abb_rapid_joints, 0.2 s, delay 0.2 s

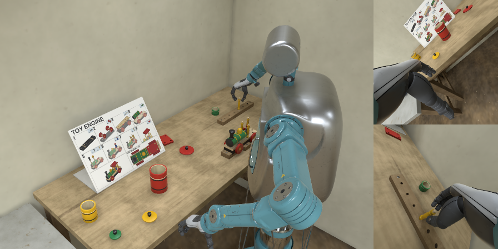R joints 15 100 -74 69 22 27 79, 265 -705 93, 0 0 -100, 99 -12 0, 26, tips 14 26 124, 21 67 125, 4 68 125. L joints 45 103 -87 131 36 -14 36, 285 375 108, 1 0 -100, -89 45 -1, 96, tips 15 12 123, 21 -106 124, 4 -106 125. Torso joints 381. Base. Camera 119 1194 1092, 20 -82 -53, -97 -23 -1
T_ROB_R: MoveAbsJ [15.3,99.7,-73.9,69.0,21.6,27.5,79.3], vmax, fine, tool0;
T_ROB_R: g_MoveTo 26.1;
T_ROB_R: Set_thumb [14.5,26.3,124.1];
T_ROB_R: Set_index [21.3,67.3,124.9];
T_ROB_R: Set_middle [3.8,67.6,125.3];
T_ROB_L: MoveAbsJ [44.7,103.1,-87.3,130.9,35.9,-14.2,36.0], vmax, fine, tool0;
T_ROB_L: g_MoveTo 96.0;
T_ROB_L: Set_thumb [15.2,12.0,123.1];
T_ROB_L: Set_index [21.2,-105.7,124.2];
T_ROB_L: Set_middle [4.1,-106.2,125.3];
Set_torso [381.3];
Set_base [0.0,0.0,0.0];

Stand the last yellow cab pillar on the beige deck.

T_ROB_R: MoveAbsJ [15.3,99.6,-73.9,69.0,21.7,27.3,79.2], vmax, fine, tool0;
T_ROB_R: g_MoveTo 10.8;
T_ROB_R: Set_thumb [15.5,35.3,124.1];
T_ROB_R: Set_index [21.3,60.3,124.9];
T_ROB_R: Set_middle [3.8,59.6,126.3];
